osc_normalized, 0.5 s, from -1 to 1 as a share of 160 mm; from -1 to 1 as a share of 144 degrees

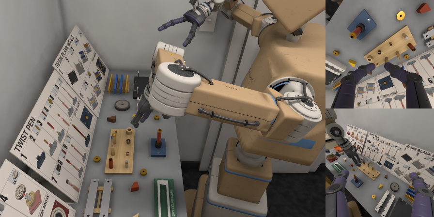R 401 -139 382, 55 70 -45, 80 -60 4, 126, tips 0 -74 146, 0 74 147. L 439 140 160, 30 -11 -95, 34 94 -1, 18, tips 0 18 146, 0 -17 147. Base. Camera 231 809 784, 15 -77 -62, -97 -25 7

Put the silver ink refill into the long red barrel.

[0.001, 0.002, 0.000, 0.000, 0.000, 0.000, -1.00, 0.000, 0.000, 0.000, 0.000, 0.000, 0.000, 0.448, 0.267, -0.075, -0.002, -0.004, 0.056, 0.71, 0.000, 0.000, 0.000, 0.000, 0.000, 0.000, 0.000, 0.000, 0.000]
